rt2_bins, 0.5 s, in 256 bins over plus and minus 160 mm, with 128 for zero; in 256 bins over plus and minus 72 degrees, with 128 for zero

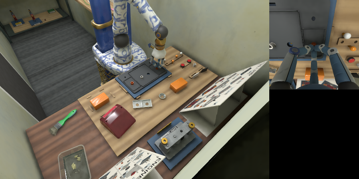R 347 87 828, 0 0 -100, 51 86 0, 2, tips 0 -9 146, 7 4 145, -9 5 146. Base. Camera 878 -521 1574, -49 37 -79, 63 78 -2

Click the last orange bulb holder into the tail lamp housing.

0 128 128 118 128 128 128 245 128 129 127 127 128 127 130 127 127 128 128 128
